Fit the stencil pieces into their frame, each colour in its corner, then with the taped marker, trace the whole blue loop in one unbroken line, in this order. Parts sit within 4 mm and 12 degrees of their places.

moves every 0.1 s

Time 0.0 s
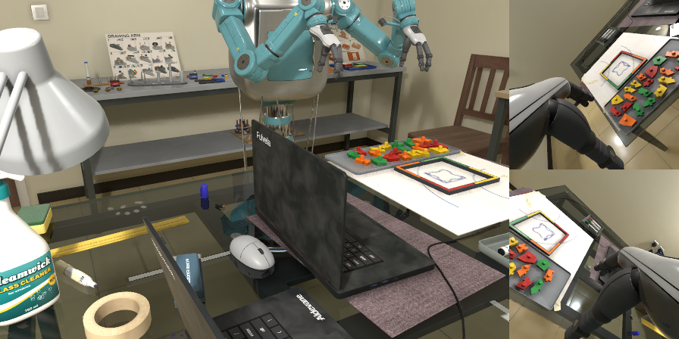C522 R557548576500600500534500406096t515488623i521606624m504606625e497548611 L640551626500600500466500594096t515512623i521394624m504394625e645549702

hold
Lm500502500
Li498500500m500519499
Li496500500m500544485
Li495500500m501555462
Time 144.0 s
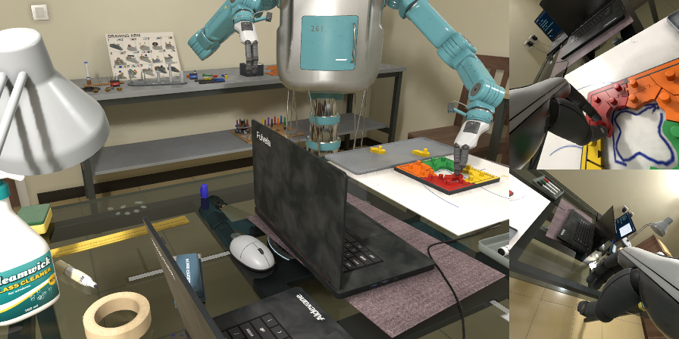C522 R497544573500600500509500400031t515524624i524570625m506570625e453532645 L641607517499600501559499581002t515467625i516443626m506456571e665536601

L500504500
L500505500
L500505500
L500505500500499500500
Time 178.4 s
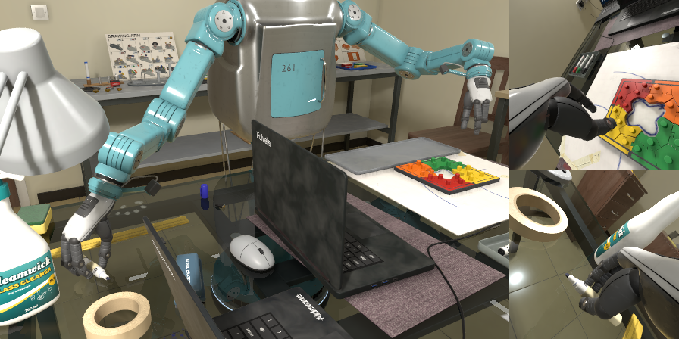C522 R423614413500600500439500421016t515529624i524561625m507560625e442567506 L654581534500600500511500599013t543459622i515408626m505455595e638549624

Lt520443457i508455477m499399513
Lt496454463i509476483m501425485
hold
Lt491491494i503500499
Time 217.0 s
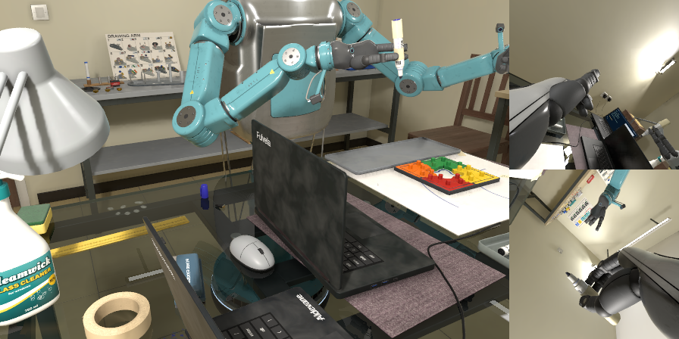C522 R571522464556486418580483557013t516532624i524561625m507560625e464567496 L644533509408501461461498592000t564405580i522432599m505430604e631558598

R466471459503519489500
R463473460503519489500
R460475460503518489500
R457479461504518488500e514511514
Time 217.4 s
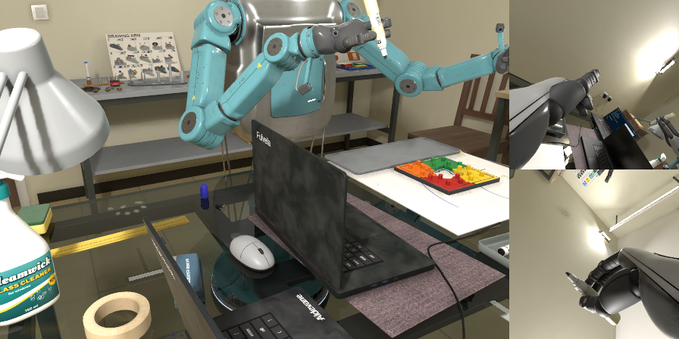C522 R554511447530484406588468534013t516532624i524561625m507560625e466571500 L644533509408501461461498592000t564405580i522432599m505430604e631558598

R455482463504519488500
R453485465505519488500
R451487466506519488500
R448491468506519487500
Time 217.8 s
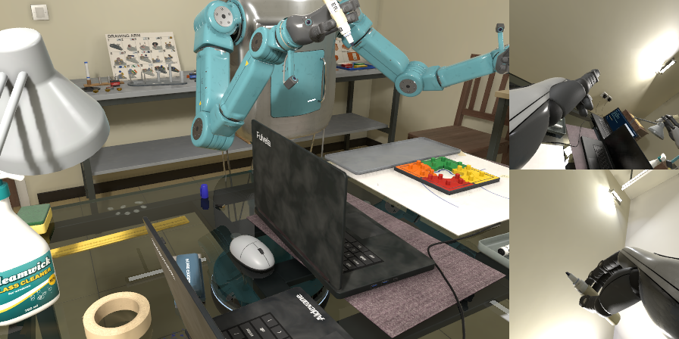C522 R535505433506488401587453511013t516532624i524561625m507560625e472575505 L644533509408501461461498592000t564405580i522432599m505430604e631558598

R447495470506519487500
R446500472507518487500e514503505
R445502474508518487500e509500501
R444506476508518486500e503499500
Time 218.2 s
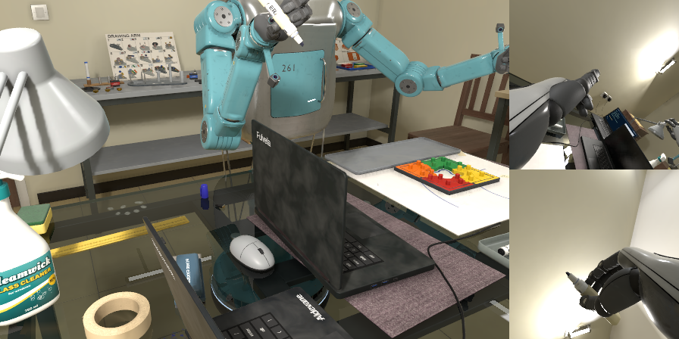C522 R508505420475502403574436480013t516532624i524561625m507560625e477576507 L644533509408501461461498592000t564405580i522432599m505430604e631558598

R443510479508518486500e499499499
R444516482509518486500e500500500
R445520483510517486500e499500499
R445523486510517485500e499500500
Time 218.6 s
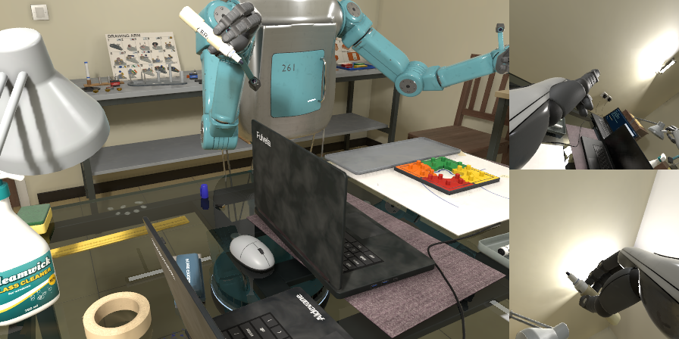C522 R484513413455522413552427455013t516532624i524561625m507560625e476576506 L644533509408501461461498592000t564405580i522432599m505430604e631558598

R446527488510517484500t500514495e502500500
R448531491510516484500e497501501
R450535493511515484500e499501500
R452539496511515484500e499501501
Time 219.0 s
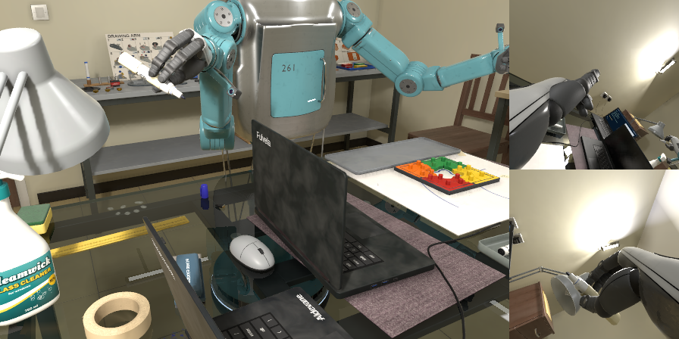C522 R461528409445546430522427435013t516532624i524561625m507560625e475576507 L644533509408501461461498592000t564405580i522432599m505430604e631558598

R456542498511515483500e494500501
R458545500512514483500
R460547501512513482500
R464550503512513482500
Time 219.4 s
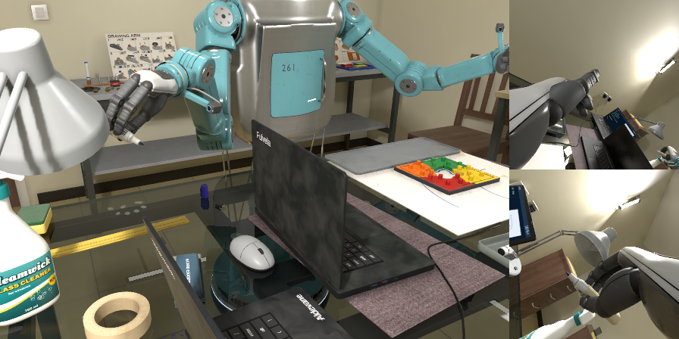C522 R443548410448570451490438422013t516532624i524561625m507560625e474576507 L644533509408501461461498592000t564405580i522432599m505430604e631558598

R468552504513513481500e496500499
R472554506513512481500e489500499
R474556507513512481500e493499499
R478558508512511480500e500498497
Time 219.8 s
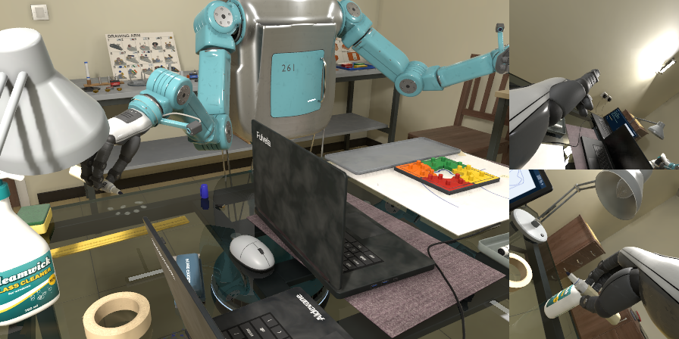C522 R432572414464589474461460417013t516532624i524561625m507560625e472576507 L644533509408501461461498592000t564405580i522432599m505430604e631558598

R482558508512510479500
R485560507513509479500
R487559505512509480500
R489553502510507483500
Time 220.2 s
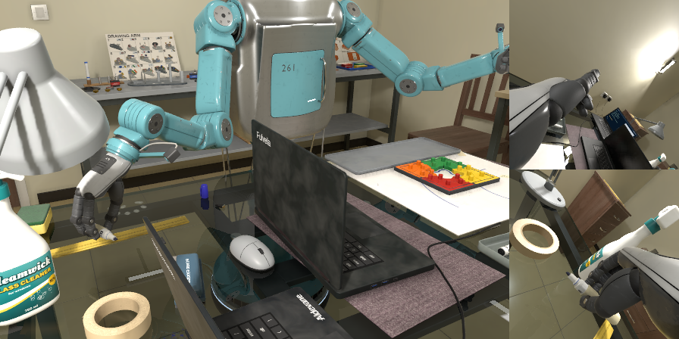C522 R427598417490599495443490419013t516532624i524561625m507560625e472574504 L644533509408501461461498592000t564405580i522432599m505430604e631558598

R492544500507505487500
R492531496504503492500
R493522493
R493515492
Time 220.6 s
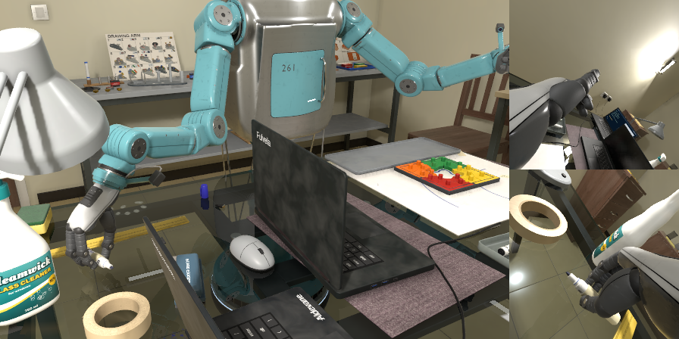C522 R425610416500600500439500421013t516532624i524561625m507560625e468572501 L644533509408501461461498592000t564405580i522432599m505430604e631558598

R495511493500500500500
R496507495
R498504497
hold
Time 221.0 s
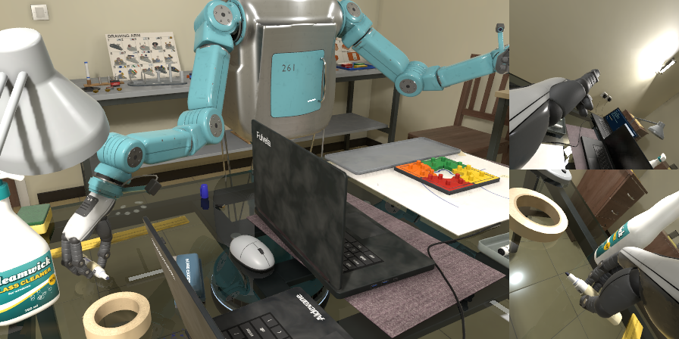C522 R423613413500600500439500421013t516532624i524561625m507560625e466570499 L644533509408501461461498592000t564405580i522432599m505430604e631558598

hold
Rt499510497i499495498m499495498
Rt500503499i500498499m500498499
Rt500499500i500501500m500501500
Rt500499500
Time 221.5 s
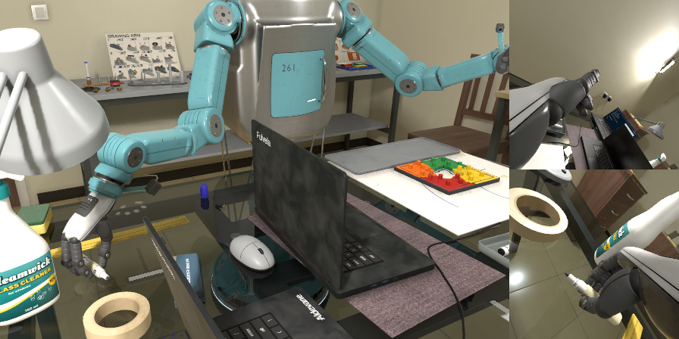C522 R423613413500600500439500421016t516530624i524562625m507561626e466570499 L644533509408501461461498592000t564405580i522432599m505430604e631558598

Rt500499500i500502500m500502500
Rt500498500i500503500m500503500
Rt500494500i500506500m500507500
Rt500493500i500506500m500508500
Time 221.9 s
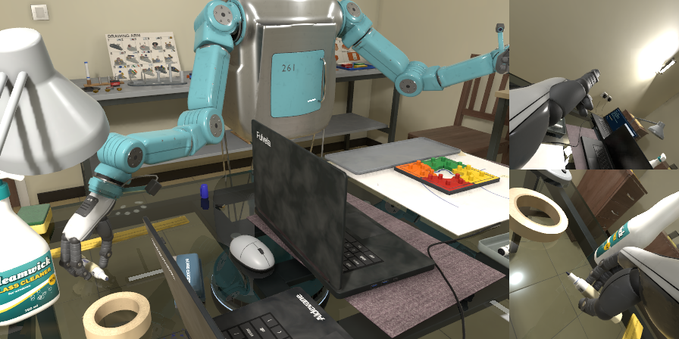C522 R423614413500600500439500421025t516526624i524566625m507566626e466570499 L644533509408501461461498592000t564405580i522432599m505430604e631558598

Rt499496500i500505500
hold
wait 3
R500499500
hold
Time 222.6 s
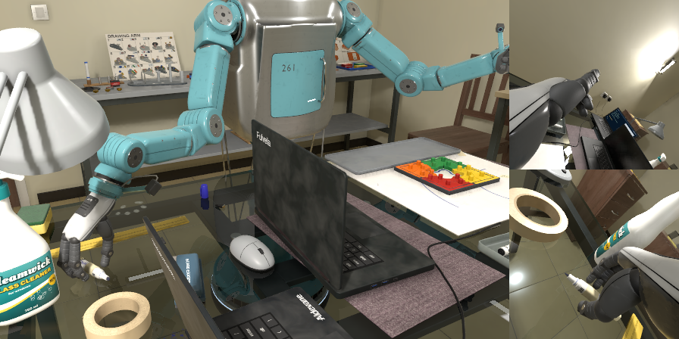C522 R423613413500600500439500421032t515524624i524570625m507571626e466570499 L644533509408501461461498592000t564405580i522432599m505430604e631558598

R500498500
R500498500
R500495500
R500493501
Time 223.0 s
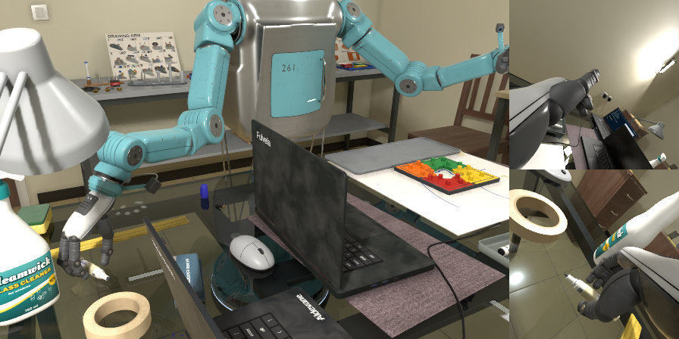C522 R423613413500600500439500421032t515524624i524570625m507571626e466570499 L644533509408501461461498592000t564405580i522432599m505430604e631558598

R501489501
R502487503
R504484505
R505481508
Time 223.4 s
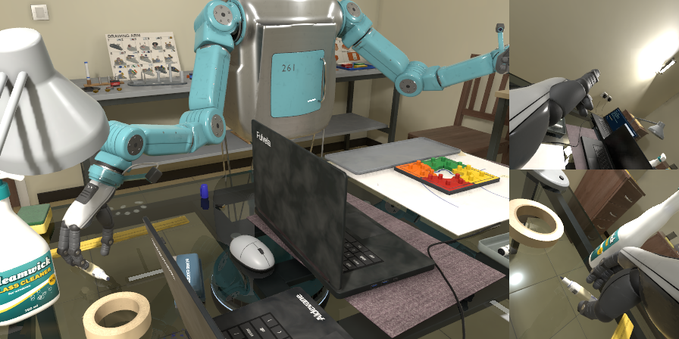C522 R424607415500600500439500421032t515524624i524570625m507571626e467571499 L644533509408501461461498592000t564405580i522432599m505430604e631558598

R506471517
R506460526
R506455532
R504456534
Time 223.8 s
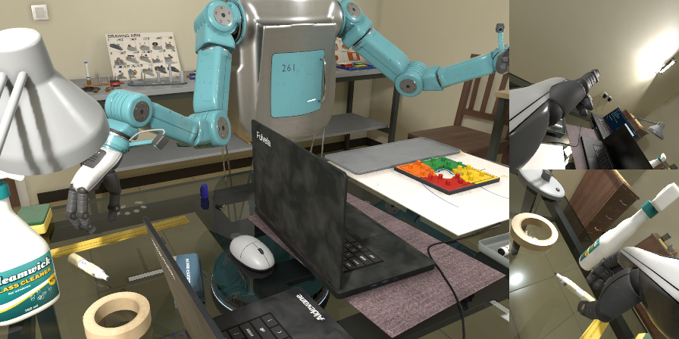C522 R426591424500600499439499421032t515524624i524570625m507571626e470573503 L644533509408501461461498592000t564405580i522432599m505430604e631558598

R502466527
R501478518
R500489508
hold
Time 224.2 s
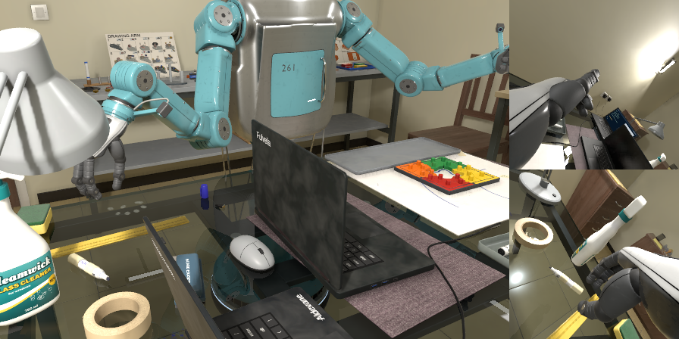C522 R427581433500600500439500421032t515524624i524570625m507571626e471574503 L644533509408501461461498592000t564405580i522432599m505430604e631558598

R500499500
hold
hold
hold
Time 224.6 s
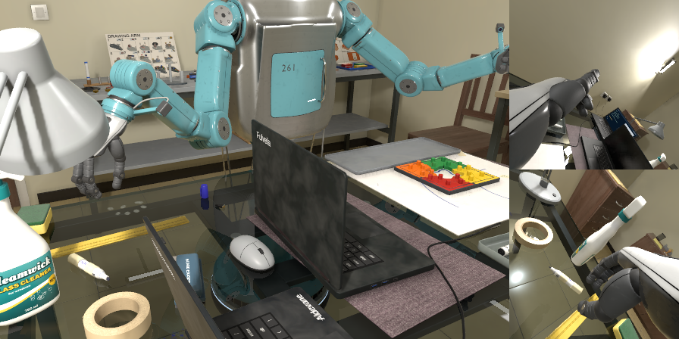C522 R427581433500600500439500421032t515524624i524570625m507571626e470574503 L644533509408501461461498592000t564405580i522432599m505430604e631558598

hold
hold
hold
hold
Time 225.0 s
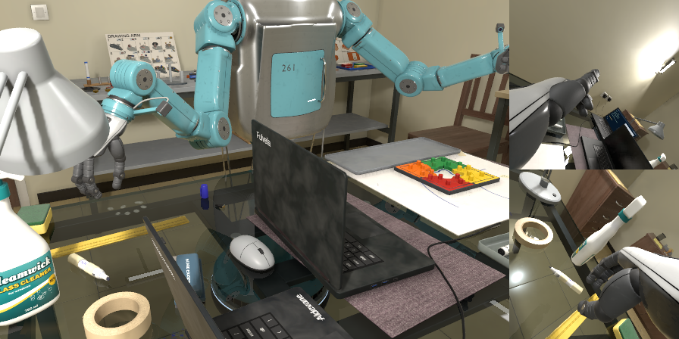C522 R427581433500600500439500421032t515524624i524570625m507571626e470574503 L644533509408501461461498592000t564405580i522432599m505430604e631558598

done
